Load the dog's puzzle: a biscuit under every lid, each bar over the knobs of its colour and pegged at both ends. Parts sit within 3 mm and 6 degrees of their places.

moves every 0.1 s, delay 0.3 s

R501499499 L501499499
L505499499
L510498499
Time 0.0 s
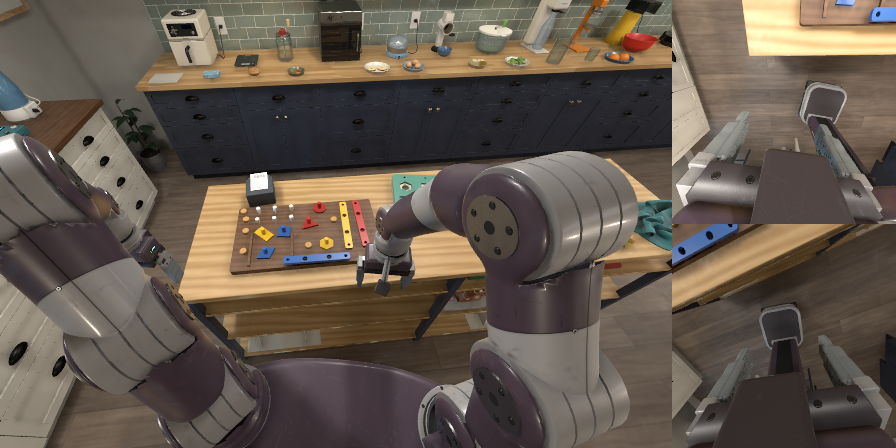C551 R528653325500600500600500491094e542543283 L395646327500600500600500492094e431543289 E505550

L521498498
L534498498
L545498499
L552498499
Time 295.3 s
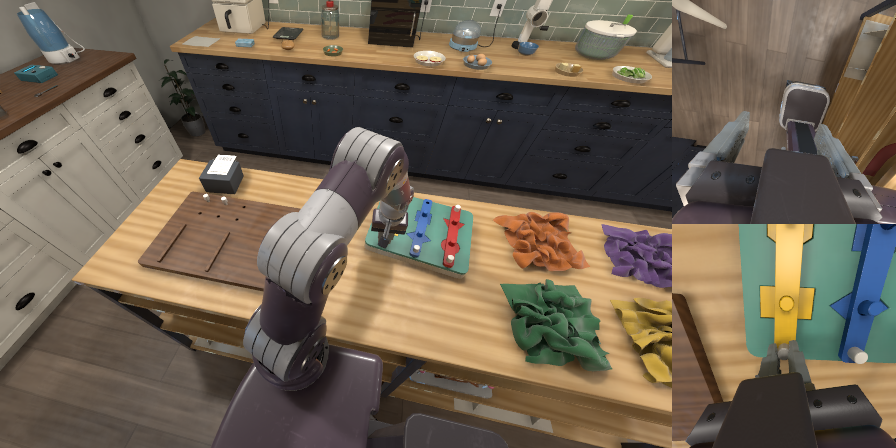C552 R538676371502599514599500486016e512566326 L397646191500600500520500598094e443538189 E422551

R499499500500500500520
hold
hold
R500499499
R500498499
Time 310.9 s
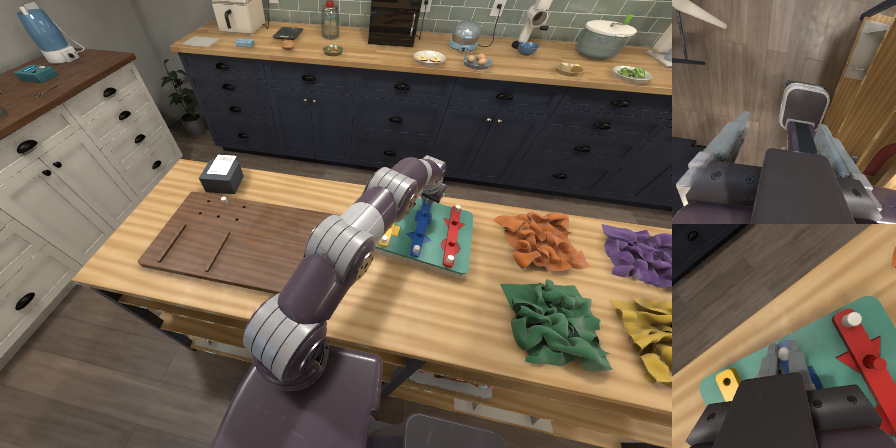C552 R581675414528589537578501438016e527597341 L397646191500600500520500598094e443538189 E422551

hold
hold
hold
R499496499
R498492499
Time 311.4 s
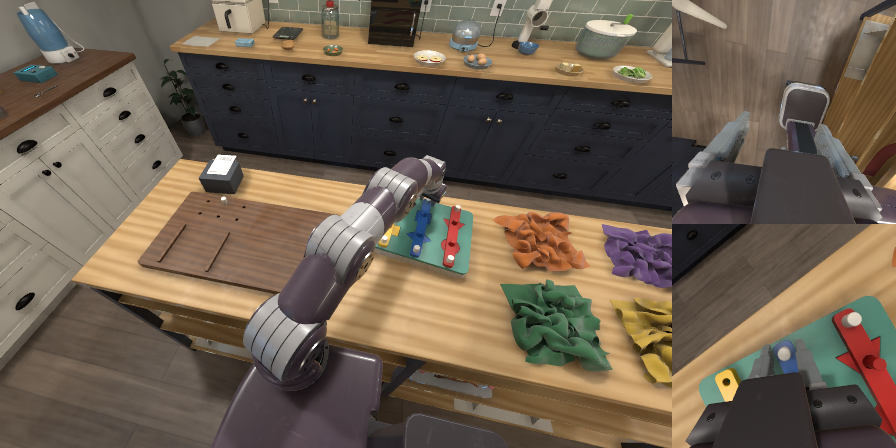C552 R581676413528589537578501438036e527597341 L397646190500600500520500598094e443538189 E422551

R494486498
R484477499499498500500
R471472500499495500500
R457476501499493501500
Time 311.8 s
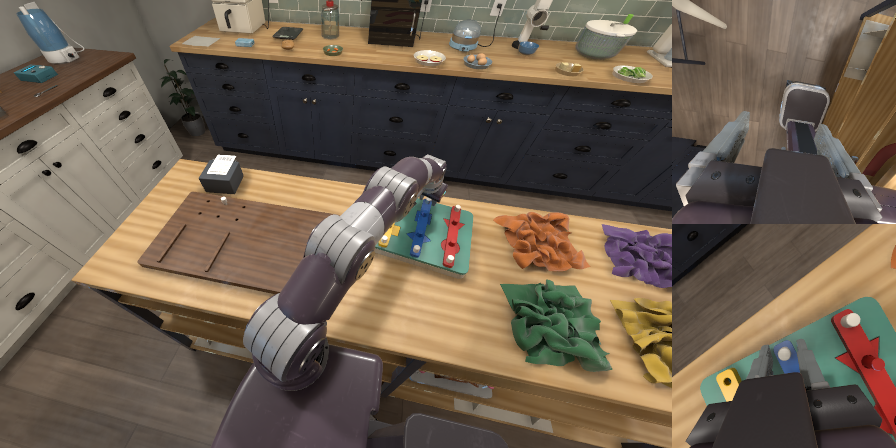C552 R581674413528589537578501438036e526594340 L396646190500600500520500598094e443538189 E422551

R447484501499491501500
R442490501499491501500
R441494501499490501500
R441496501499490501500
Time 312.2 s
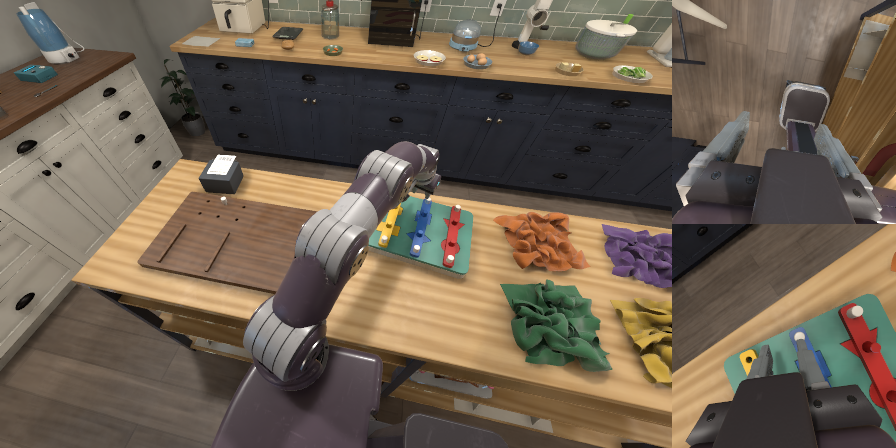C552 R568664414525589538583501444036e518581339 L396646190500600500520500598094e443538189 E422551

R441497501499490501500
R441499500498490501500
R441499501498490501500
R440499501499490501500
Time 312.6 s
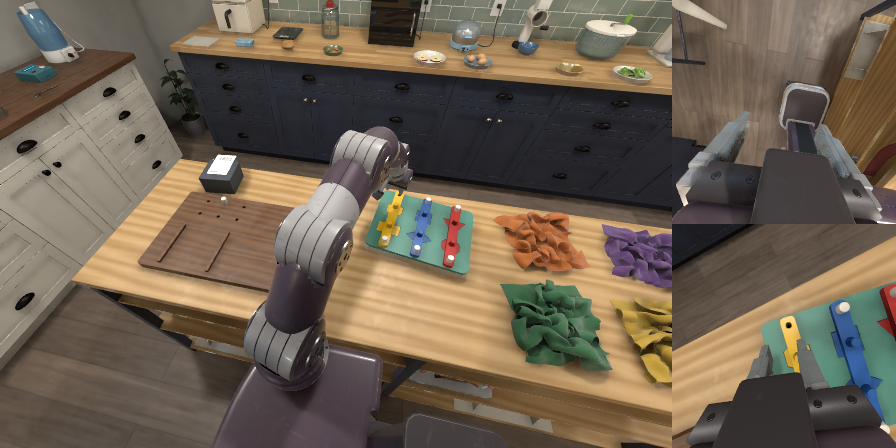C552 R544662414520590540590500456036e507572338 L397646190500600500520500598094e443538189 E422551

R440499501499490501500
R441500500499491501500
R442500501499491501500
R441499501499490501500
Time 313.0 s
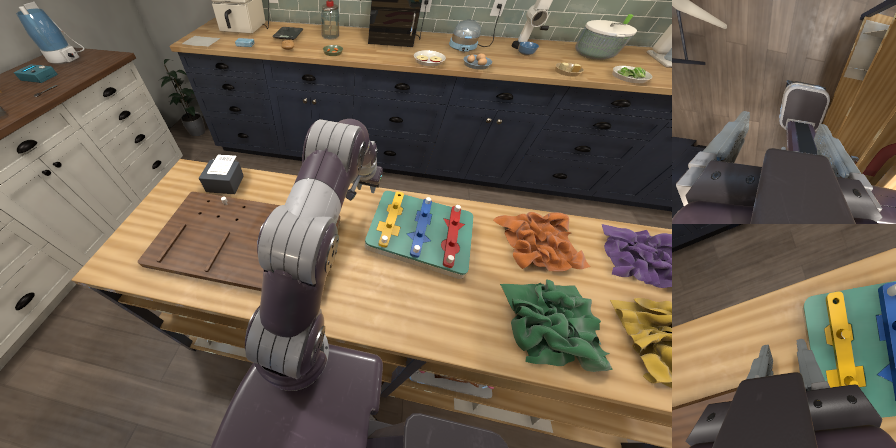C552 R520662414514590541595500469036e496568338 L397646190500600500520500598094e443538189 E422551

R441500500498490501500
R442499500498490501500
R440499501499490501500
R441499501499490501500
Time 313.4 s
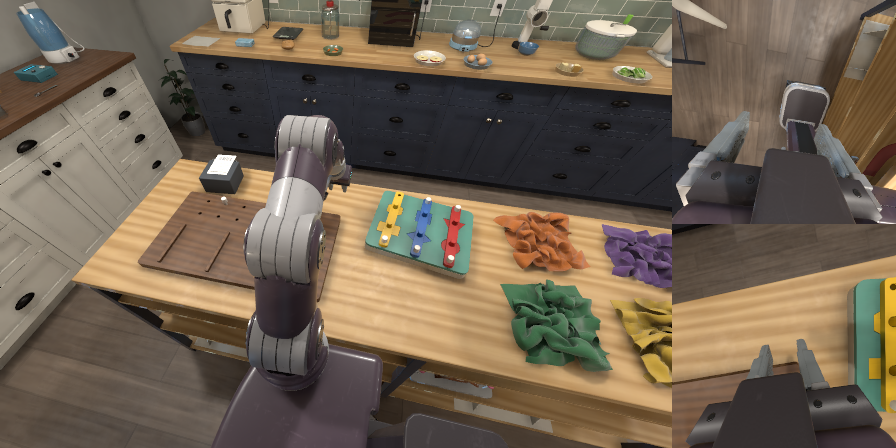C552 R496662415508591541598500482036e486566338 L397646190500600500520500598094e443538189 E422551

R441499500499490501500
R441499500499490501500
R442500500499490501500
R442500500499490500500
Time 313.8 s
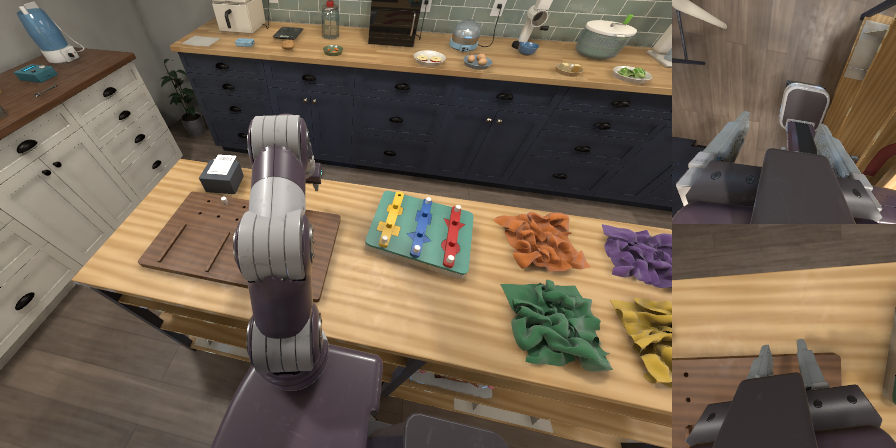C552 R472662415502592539600500495036e475567338 L397646190500600500520500598094e443538189 E422551

R442499500499490500500
R442499500499490501500
R442499500499490501500
R443501500499491501500
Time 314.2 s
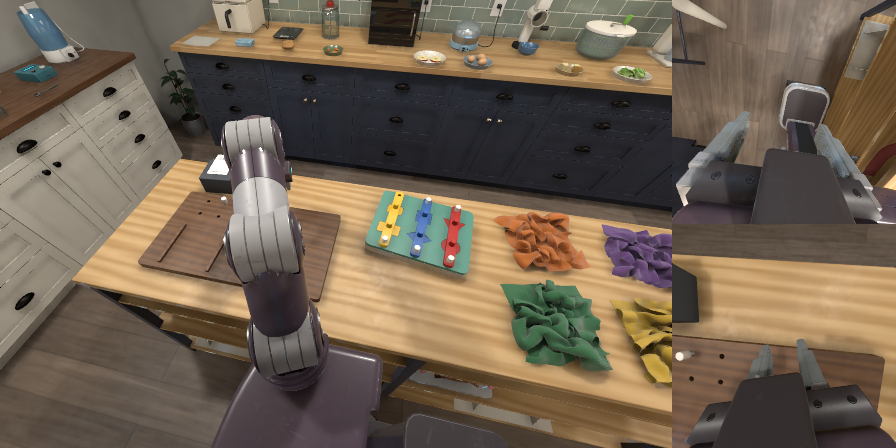C552 R448662415497593537600499509036e464570339 L397646191500600500520500598094e443538189 E422551

R443502500499491500500
R443503500499490500500
R447505499500491500500
R455507499500492501500
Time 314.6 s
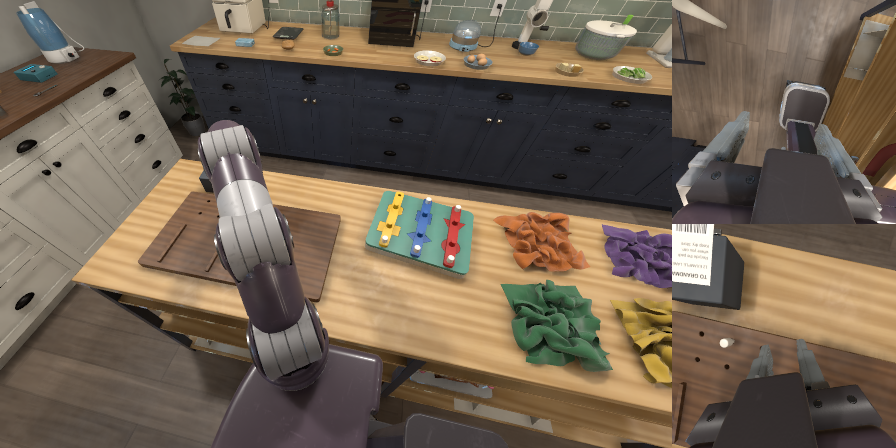C552 R424663416492593535597500523036e453577341 L397646191500600500520500598094e444538189 E422551

R465509499500494501500
R480509500500496501500
R491507500
R498503499
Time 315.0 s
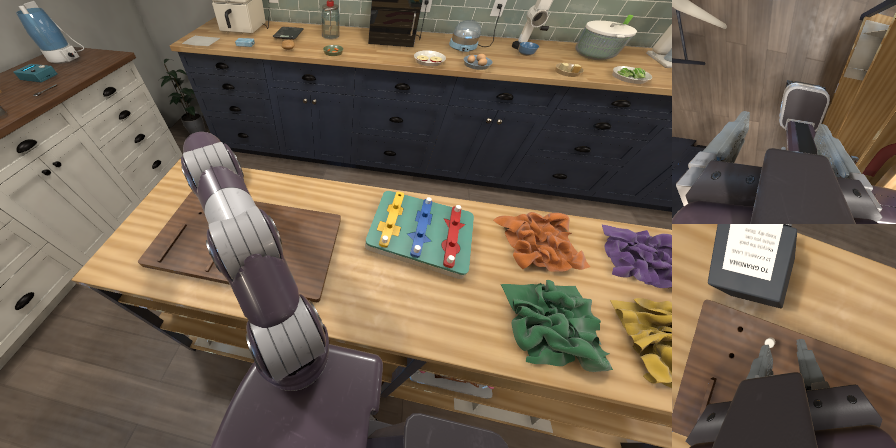C552 R404666416489594532594500534036e443587343 L397646191500600500520500598094e444538189 E422551

hold
hold
hold
hold
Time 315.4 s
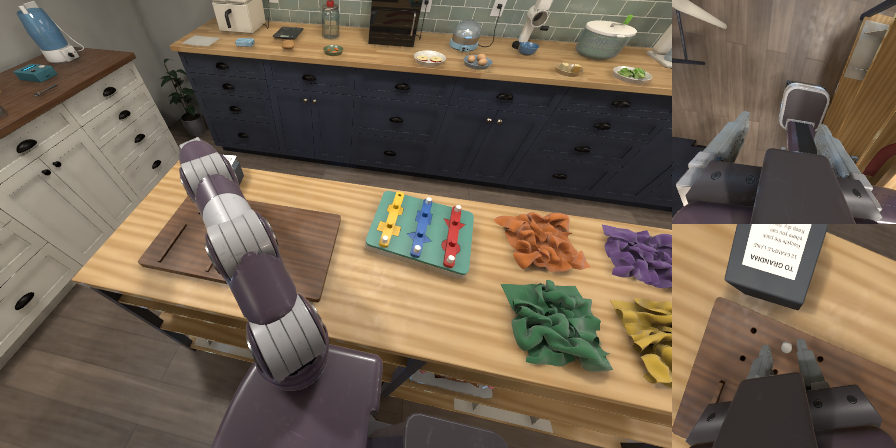C552 R399669416487594532593500537036e442590343 L397646190500600500520500598094e444538189 E422551

hold
R502499499
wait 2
R501498499
hold
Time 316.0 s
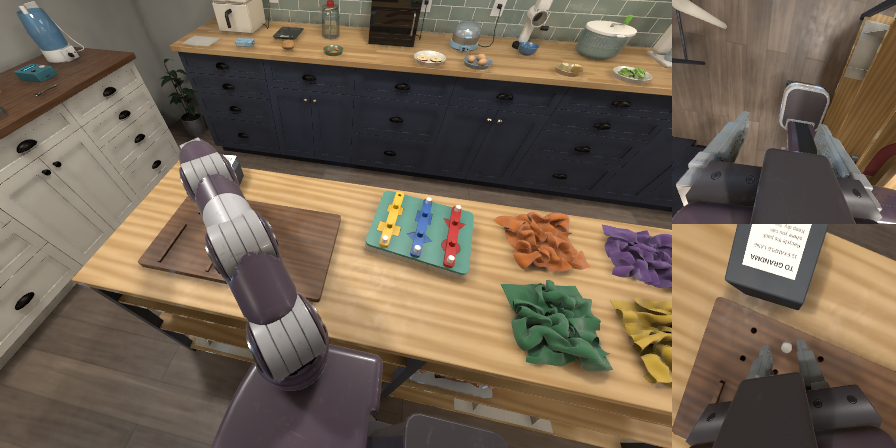C552 R400669416487594532593500537036e442589343 L397646190500600500520500598094e444538189 E422551

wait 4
R501502499
R501506499
R501512499
R500516499
R500516498500499500500
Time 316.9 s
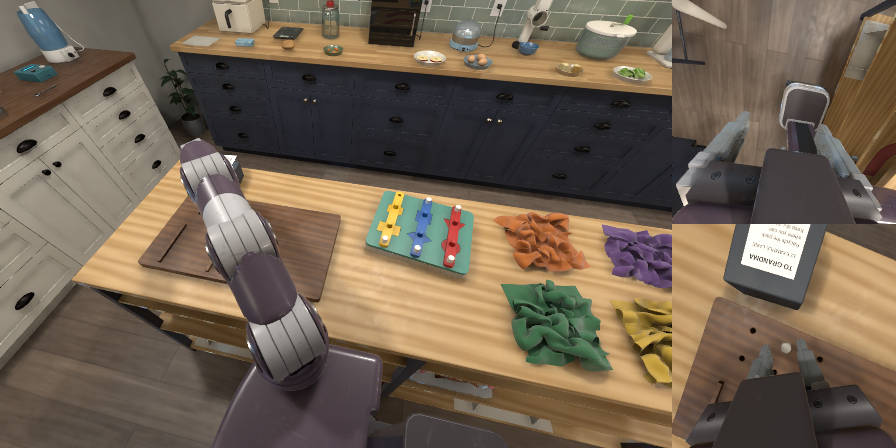C552 R400670416487594532593500537036e442590344 L397646190500600500520500598094e444538189 E422551

R501514498
R501509499500500500500
R501505499
hold
